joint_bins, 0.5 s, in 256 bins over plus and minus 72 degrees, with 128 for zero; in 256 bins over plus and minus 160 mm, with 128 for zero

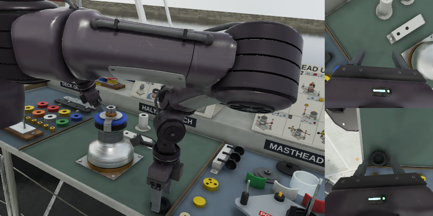R joints 96 75 -125 121 -63 -13 -146, 340 -322 32, 0 0 -100, 99 13 0, 66. L joints 100 33 -123 96 -38 -6 -66, 570 94 83, 34 -25 -91, -60 -80 -1, 80. Torso joints 805. Base. Camera -148 -561 501, 82 44 -37, 50 -86 8

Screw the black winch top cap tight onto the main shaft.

124 126 127 126 133 126 127 96 128 128 128 128 128 128 128 186 128 128 128 128
